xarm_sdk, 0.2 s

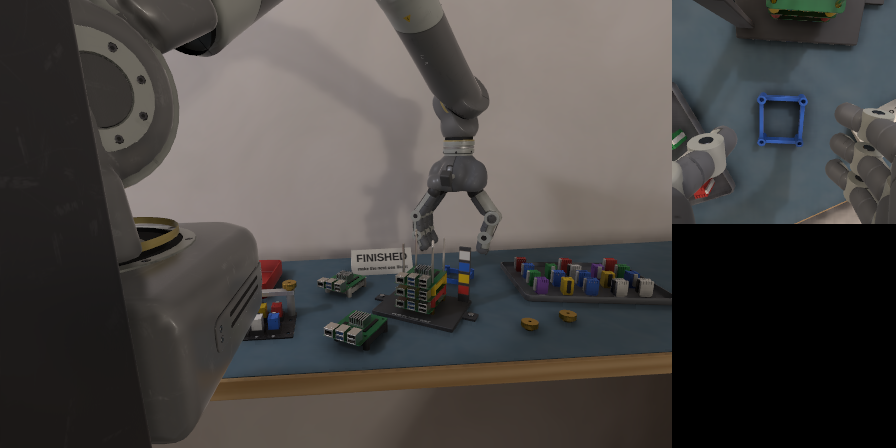R 565 -400 92, -1 2 -100, 50 86 1, 87, tips 0 -56 176, 30 54 178, 0 54 178, -30 54 178. Base. Camera -194 -197 310, 97 5 -23, 5 -100 -4
arm.set_servo_cartesian([565.2, -400.1, 91.9, 179.5, -1.2, 149.8])
arm.set_gripper_position(487)
arm.move_thumb(0.0, -56.4, 176.0)
arm.move_index(30.3, 54.1, 178.0)
arm.move_middle(0.0, 54.1, 177.9)
arm.move_ring(-30.3, 54.1, 178.2)
base.move(0.0, 0.0, 0.0)

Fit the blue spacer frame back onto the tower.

arm.set_servo_cartesian([570.5, -404.1, 61.7, 179.8, -0.1, 150.3])
arm.set_gripper_position(493)
arm.move_thumb(0.0, -57.1, 175.9)
arm.move_index(30.3, 53.9, 178.0)
arm.move_middle(0.0, 54.0, 177.9)
arm.move_ring(-30.3, 54.0, 178.1)
base.move(-0.1, 0.0, 0.0)
